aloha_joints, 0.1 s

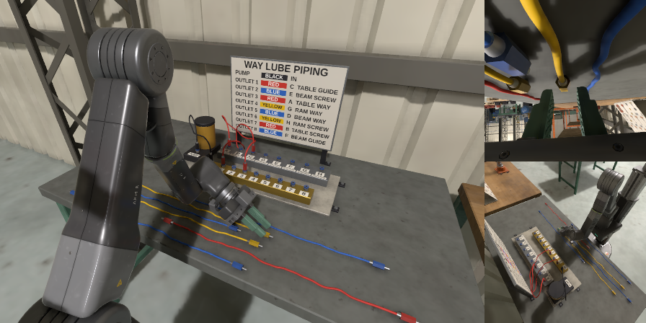R joints -14 45 110 -64 65 -28, 489 -111 826, 2 -83 -55, 100 2 0, 24. Torso joints 350. Base. Camera 27 -307 1356, 74 42 -53, 49 -87 0
[-0.240, 0.778, 1.917, -1.112, 1.135, -0.483, 0.22, 0.350, 0.000, 0.000, 0.000]

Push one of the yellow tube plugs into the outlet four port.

[-0.237, 0.798, 1.922, -1.126, 1.120, -0.458, 0.22, 0.350, 0.000, 0.000, 0.000]
